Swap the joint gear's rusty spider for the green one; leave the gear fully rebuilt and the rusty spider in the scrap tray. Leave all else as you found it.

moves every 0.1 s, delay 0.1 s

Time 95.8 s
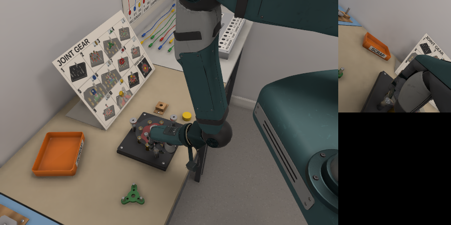C546 R490666365471595515416467542000t522544581i516557627m506543574e514539357

R513501496500501500500i501491497
R512500504500503500500
R509500512500504500500i500501500
R506500516500505500500i500502501
R503500518500505500500i500502501
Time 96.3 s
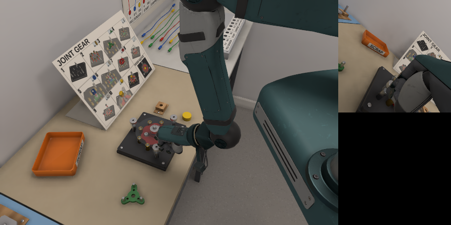C546 R496666366471595516417468546000t522543581i518545624m506543575e515541359

R497499516
R493499513500502500500i499503501
R497500510500502500500i499504501
R502500508500502500500i499505502
R504500505
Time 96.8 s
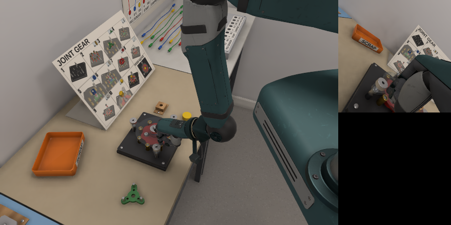C546 R495666373472595517420468550000t522544581i517546624m506543574e517540363

Ri500502501
R501500500500500500500
hold
R499500499
R492500496500498500500
